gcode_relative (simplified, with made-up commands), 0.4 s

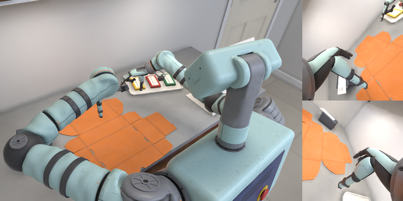R 647 -201 917, 14 21 -97, 62 75 25, 58, tips 13 -9 103, 13 86 104, 5 37 63. L 524 74 1015, 0 0 -100, -100 5 0, 81, tips 13 10 103, 18 -89 104, 3 -90 105. Base. Camera -118 450 1669, 54 -56 -63, -66 -75 10

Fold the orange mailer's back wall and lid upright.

T1 G91 G1 X15.6 Y32.0 Z-67.8 A3.0 B-3.9 C5.9 S30.0
T1 M100 (thumb) -0.1 12.2 -5.3
T1 M100 (index) 1.1 -12.6 -6.2
T1 M100 (middle) -0.3 0.5 -1.5
T2 G91 G1 X53.4 Y-23.6 Z-66.8 A0.2 B0.2 C-16.3 S80.6
